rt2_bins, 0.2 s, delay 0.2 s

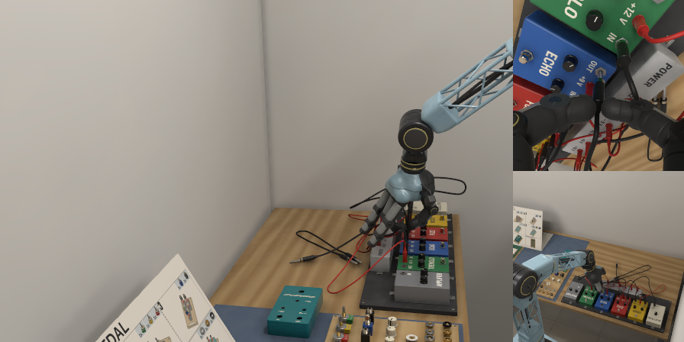R 560 -74 112, 11 -22 -97, 79 61 -4, 4, tips 0 -15 159, 30 107 171, 0 13 161, -30 103 174. Base. Camera 241 1500 722, 41 -87 -27, -91 -41 -5

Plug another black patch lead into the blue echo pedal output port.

0 128 128 122 143 132 128 255 128 129 127 128 128 128 128 128 128 128 127 129 128 128 128
